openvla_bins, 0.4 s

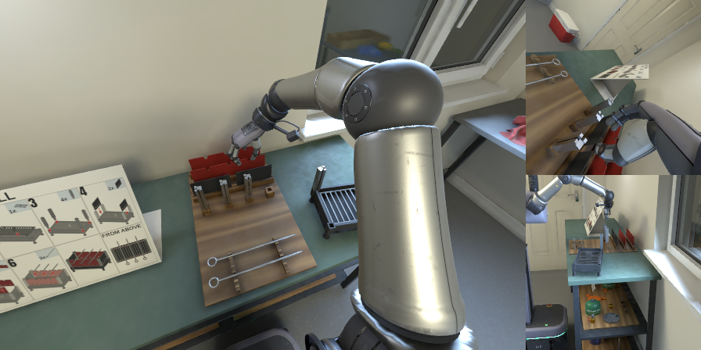R -49 -46 588, -6 61 79, -94 23 -24, 30, tips 12 18 104, 20 60 105, 6 61 105, -8 34 56. Base. Head -18 48. Camera 623, 0 -67 -74

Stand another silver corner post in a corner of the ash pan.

127 144 147 129 128 129 96 128 128 128 128 128 128 128 128 128 128 128 128 128 128 128 128 128
